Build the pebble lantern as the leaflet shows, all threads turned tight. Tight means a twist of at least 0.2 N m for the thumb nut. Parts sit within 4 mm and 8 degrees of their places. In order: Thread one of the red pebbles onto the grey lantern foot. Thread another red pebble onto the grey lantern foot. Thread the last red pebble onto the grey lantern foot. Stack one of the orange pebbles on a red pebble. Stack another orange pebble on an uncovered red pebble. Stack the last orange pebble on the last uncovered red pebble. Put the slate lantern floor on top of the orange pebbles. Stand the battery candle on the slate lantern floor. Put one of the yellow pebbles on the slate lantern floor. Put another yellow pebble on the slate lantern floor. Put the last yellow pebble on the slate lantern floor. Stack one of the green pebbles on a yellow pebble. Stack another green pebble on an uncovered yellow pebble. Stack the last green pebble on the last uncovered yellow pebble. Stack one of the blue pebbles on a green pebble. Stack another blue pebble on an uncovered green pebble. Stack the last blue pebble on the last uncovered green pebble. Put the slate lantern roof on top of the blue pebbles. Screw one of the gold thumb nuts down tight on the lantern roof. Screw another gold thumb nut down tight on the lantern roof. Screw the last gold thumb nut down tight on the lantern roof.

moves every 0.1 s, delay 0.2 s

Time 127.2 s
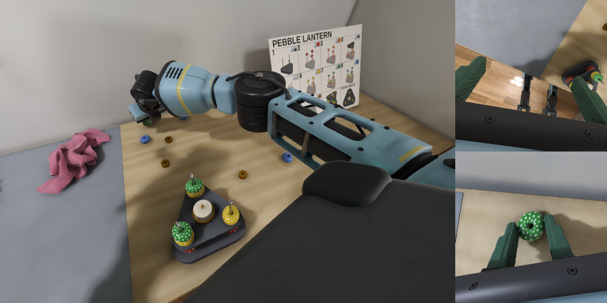C548 R427602382460582541571500570035e521547329 L406515274500600500579500561110e397495206 E462548

R546485483499468500500
R549486478499464500500
R547486473499461500500
R544486468499459500500
R540486463499458500500
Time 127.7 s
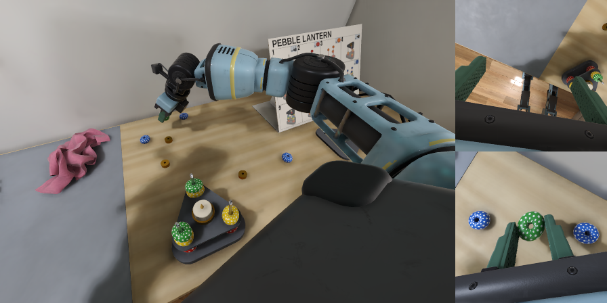C548 R450594372445582514524500597034e555546338 L406515274500600500579500561110e397495206 E462548

R538485459499457500500
R536484457499457500500e519497499
R534484456499458499500e510494500
R534484456499458499500
R534484456498457500500
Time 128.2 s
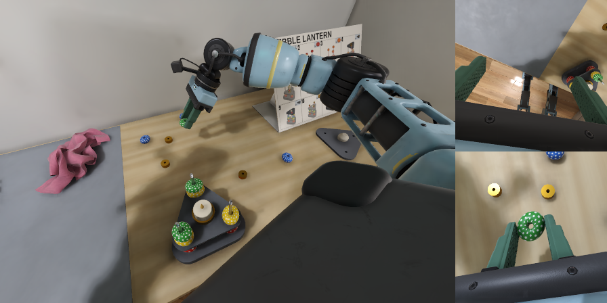C548 R470586353449582474454499589035e568546338 L406515274500600500579500562110e397495206 E462548

R533484455498457500500
R531484453499456499500
R527484452499457500500e491492501
R523485450499458500500e487493501
R518485448499460499500e478495502
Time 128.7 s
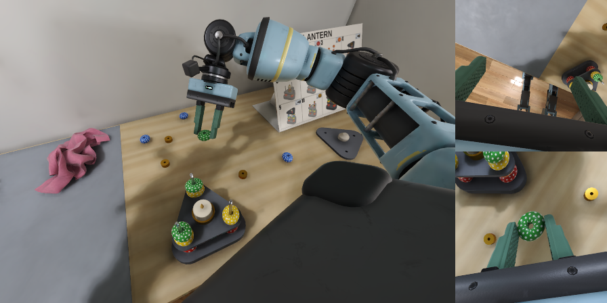C548 R489576326488582444402500521035e569543338 L406514274500600500579500562110e397495206 E462548

R513486447499462499500e472495501
R508487449499465500500e470488500
R505488454500469500500e468480498
R503492465500477499500e475482498
R501494478499486500500e483483497
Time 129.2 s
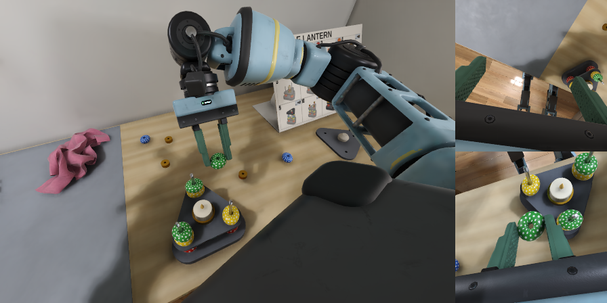C548 R497569299527582449412500453035e554538338 L406514274500600500579500562110e397495207 E462548

R501498490499494500500
hold
hold
hold
hold
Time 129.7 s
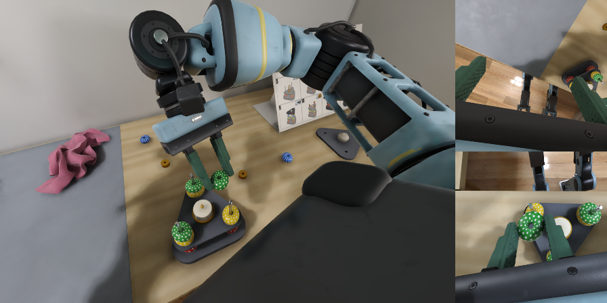C548 R498567290536582455422500438035e550533337 L406514274500600500579500561110e397495206 E462548

R505500492
R510500485
R510501485
R508502489
R505503493
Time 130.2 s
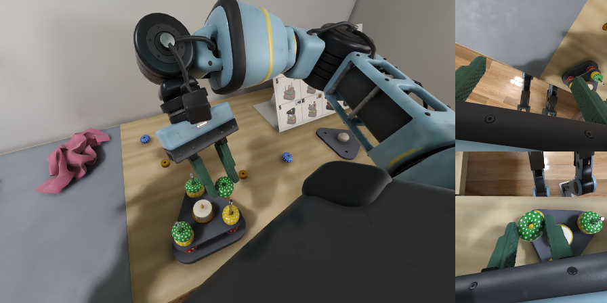C548 R501567286536582455422500437035e552534338 L406514274500600500579500562110e397495207 E462548

R503505496
R502507498
R501508499
R500509500
R500511500
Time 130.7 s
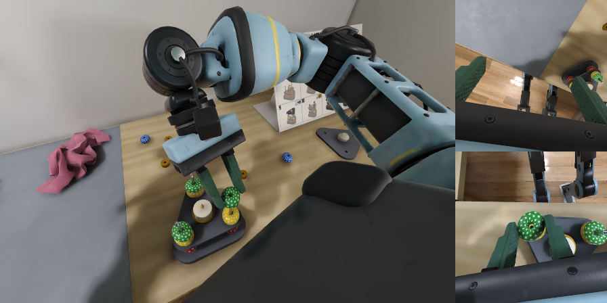C548 R502570283536582455422500438035e553535338 L406514274500600500579500562110e397495206 E462548

R500515500e500505500
R500519500e500506500
R500521500
R500520500
R500515500
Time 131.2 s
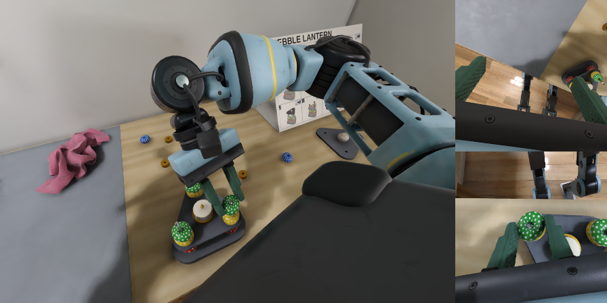C548 R503579283536582455422500438034e553539338 L406514274500600500579500562110e397495206 E462548

R500509500
hold
R500501500
hold
hold
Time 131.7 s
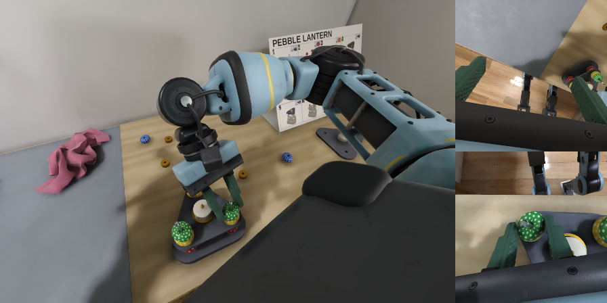C548 R503584283536582455422500438034e553542338 L406514274500600500579500562110e397495206 E462548

R500500500500500500510
R500500500500500500507
hold
hold
R500498500
R499490504500502500500
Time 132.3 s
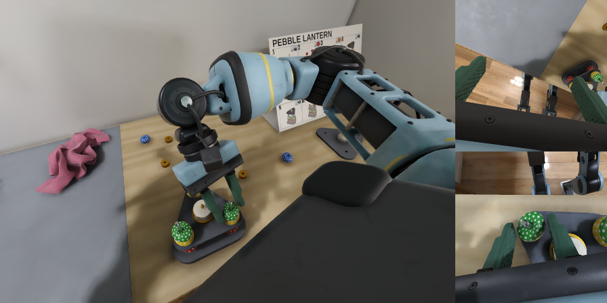C548 R503584283536582455422500438041e553542338 L406514274500600500579500561110e397495207 E462548

R499484511500506500500
R498489528501517501500
R496498546503528501500e539494500
R491504557503536501500
R484508558504540501500
